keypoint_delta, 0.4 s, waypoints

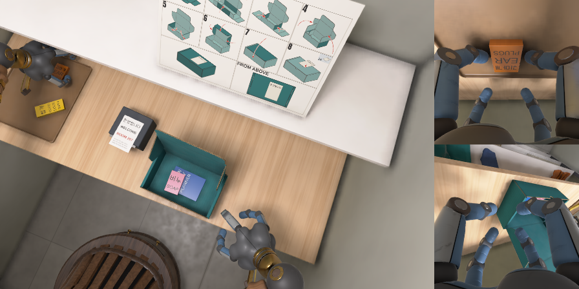R 46 994 -21, -36 83 42, -54 -56 63, 55, tips 0 -37 179, 38 0 178, 0 38 178, -37 0 179. L -599 1096 565, 14 91 38, -89 28 -35, 93, tips 0 56 179, 56 0 179, 0 -57 179, -57 0 179. Base. Camera 1134, 0 97 22, 100 0 0

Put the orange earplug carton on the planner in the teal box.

R500500500502502497497497503i500500500m500500500r500500500 L500502500524493509478507491t500489500i488500500m500512500r512500500 B500500500
